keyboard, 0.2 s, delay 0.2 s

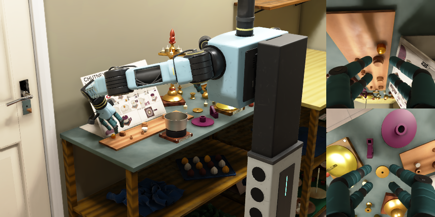R 191 757 2195, 0 100 0, -91 0 -41, 30, tips 18 -23 131, 19 23 131, -19 23 131, -19 -23 132. L -212 827 1919, 36 87 35, -70 0 72, 29, tips 19 22 131, 19 -22 131, -19 -23 131, -19 23 131. Base. Camera 887, 0 36 93, 100 1 0

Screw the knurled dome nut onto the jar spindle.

L> a1 f5 w1 x1
